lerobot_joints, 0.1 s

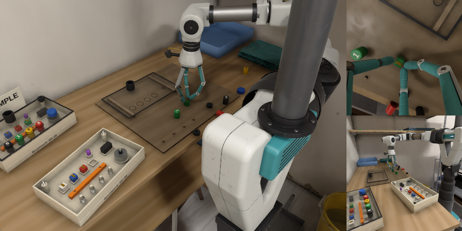R joints 103 69 -105 106 -89 84 -54, 471 -323 44, 0 0 -100, -1 -100 0, 15, tips 0 -29 200, 6 3 200, -6 3 200. Torso joints 318. Base. Camera -127 376 711, 54 -55 -64, -71 -70 0
{"j1.pos": 103.3, "j2.pos": 69.5, "j3.pos": -104.7, "j4.pos": 105.7, "j5.pos": -88.6, "j6.pos": 83.9, "j7.pos": -53.8, "grip.pos": 9, "thumb_x.pos": 0.0, "thumb_y.pos": -29.1, "thumb_z.pos": 199.8, "index_x.pos": 5.9, "index_y.pos": 2.8, "index_z.pos": 199.7, "middle_x.pos": -6.2, "middle_y.pos": 2.7, "middle_z.pos": 199.7, "t1.pos": 317.8, "forward.pos": 0.0, "left.pos": 0.0, "turn_left.pos": 0.0}

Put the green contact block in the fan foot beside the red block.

{"j1.pos": 102.1, "j2.pos": 69.4, "j3.pos": -105.1, "j4.pos": 105.7, "j5.pos": -89.4, "j6.pos": 82.5, "j7.pos": -53.6, "grip.pos": 8, "thumb_x.pos": 0.0, "thumb_y.pos": -29.9, "thumb_z.pos": 200.4, "index_x.pos": 5.4, "index_y.pos": 2.6, "index_z.pos": 199.7, "middle_x.pos": -5.7, "middle_y.pos": 2.5, "middle_z.pos": 199.6, "t1.pos": 317.8, "forward.pos": 0.0, "left.pos": 0.1, "turn_left.pos": 0.0}
